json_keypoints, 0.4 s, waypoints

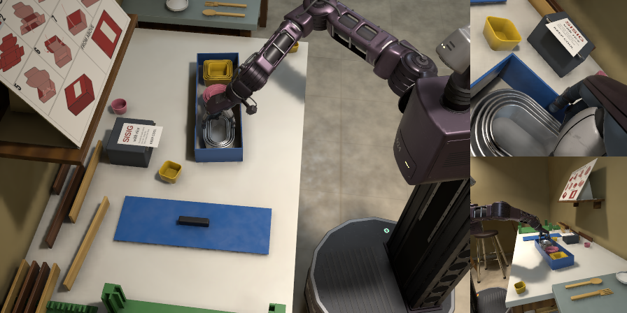R 547 -273 67, 0 0 -100, 99 -10 0, 49, tips 13 -2 105, 13 81 106, 5 37 61, -9 34 54, -18 34 48. Base. Camera 636 701 1196, -9 -60 -79, -99 14 0
{"arm": {"points": [546.8, -273.1, 187.3, 513.0, -269.8, 67.2, 581.2, -277.0, 67.4], "thumb": [13.0, -2.3, 104.6], "index": [12.8, 80.8, 105.5], "middle": [5.2, 36.9, 61.4], "ring": [-8.6, 33.9, 53.8], "little": [-18.5, 33.7, 48.2]}, "base": [0.0, 0.0, 0.000]}

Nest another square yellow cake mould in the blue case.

{"arm": {"points": [582.6, -246.2, 213.9, 549.7, -238.8, 93.8, 616.0, -253.4, 93.9], "index": [12.9, 81.4, 105.4], "middle": [5.2, 37.0, 62.1], "ring": [-8.6, 34.1, 55.2], "little": [-18.4, 33.9, 48.3]}, "base": [-0.1, 0.0, 0.000]}
